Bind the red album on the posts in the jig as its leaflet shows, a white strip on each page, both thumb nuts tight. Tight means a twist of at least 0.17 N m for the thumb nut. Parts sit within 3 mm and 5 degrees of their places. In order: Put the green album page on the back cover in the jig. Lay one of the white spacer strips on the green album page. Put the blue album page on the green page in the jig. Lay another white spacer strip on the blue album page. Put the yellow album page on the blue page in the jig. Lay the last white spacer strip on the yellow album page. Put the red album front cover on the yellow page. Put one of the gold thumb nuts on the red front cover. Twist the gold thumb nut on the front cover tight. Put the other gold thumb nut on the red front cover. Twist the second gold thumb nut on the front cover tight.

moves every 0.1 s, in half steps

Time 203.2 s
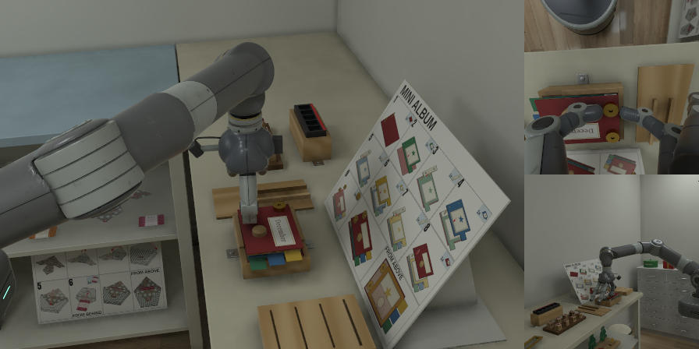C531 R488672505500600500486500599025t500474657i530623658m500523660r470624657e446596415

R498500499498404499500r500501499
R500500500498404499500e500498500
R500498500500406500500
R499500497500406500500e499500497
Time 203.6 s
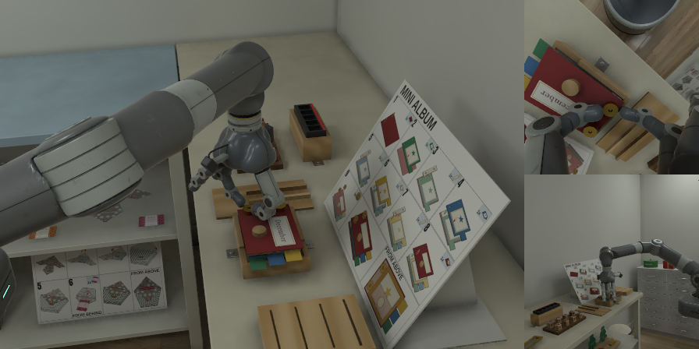C531 R488672505500600500423500564024t500475657i530624657m500523660r470625657e445595416

R499500497500404500500
R500500500500404500500e500500500
R502500501500404500500
R500500500500406500500e500500500
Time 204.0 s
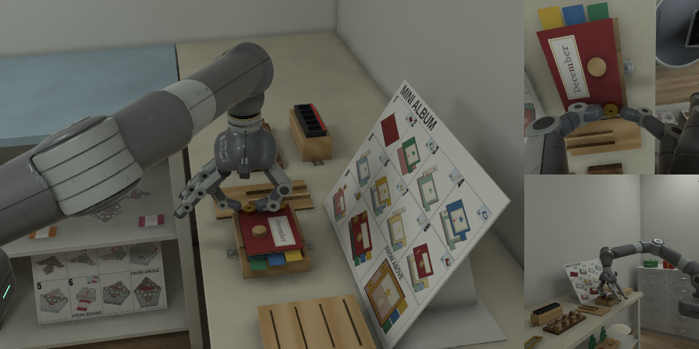C531 R488672504500600500400500496024t500475657i530624657m500523660r470625657e445595416

R500498500501438498500
R500500500500476500500
hold
hold
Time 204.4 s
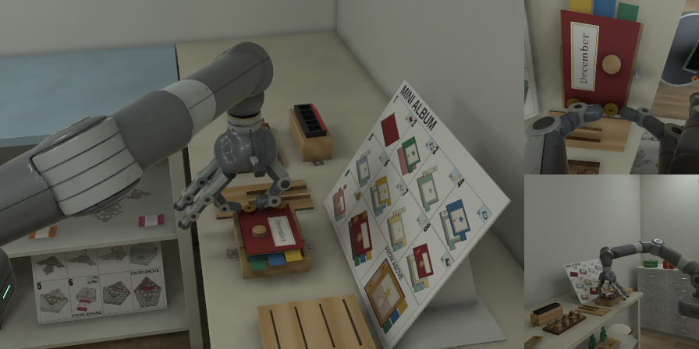C531 R487672505500600500403500476024t500475657i530624657m500523660r470625657e445595416

R501500498500506500500t500502500m500498500
R501500498500516500500t500505500m500495500
R500500500500546500500
R499500502500578500500t500500501m500496500e501504498
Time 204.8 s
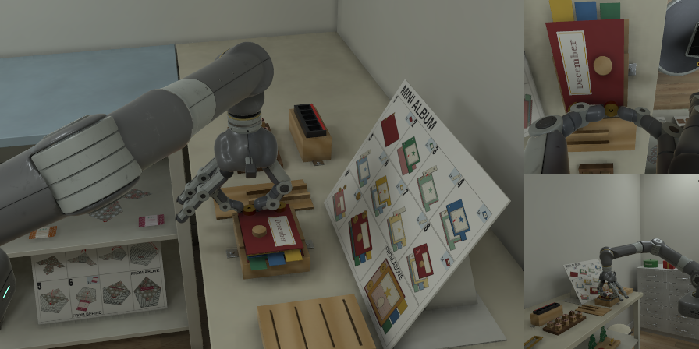C531 R488672505500600500400500501017t500478658i530624657m500519660r470625657e445594416

R498500499500594500500t500501499i500498502m500497498r500498502
R498502499500596500500i500496504r500495504e503504499
R500502500500596500500t500503498i500495505m500496498r500494505
R500502500500596500500i500495504m500497499r500495505e503504499
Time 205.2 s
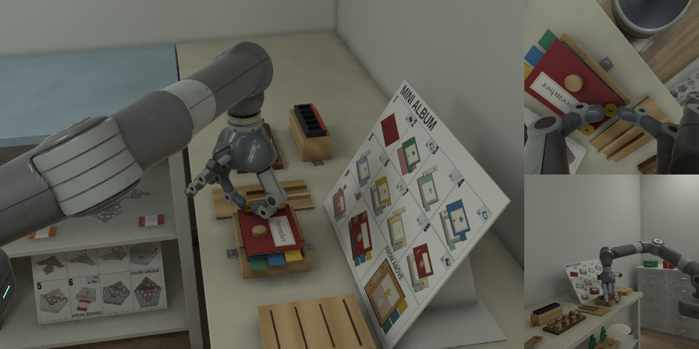C531 R488672505500600500427500568017t500477657i530621660m500518659r470620661e445595416

R500502500500596500500i500499501r500496503
R500502500500596500500e503506499
R500502500500596500500t500503499i500503498
R500502500500596500500e503504499
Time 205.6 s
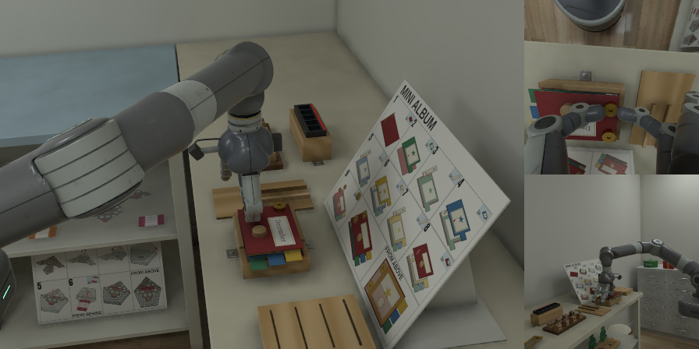C531 R488672505500600500492500600017t500478657i530620662m500518659r470616663e446596416

R500502500500596500500
R500502500502596501500e501504498
R500502500500596500500
R501502498500596500500e503506497
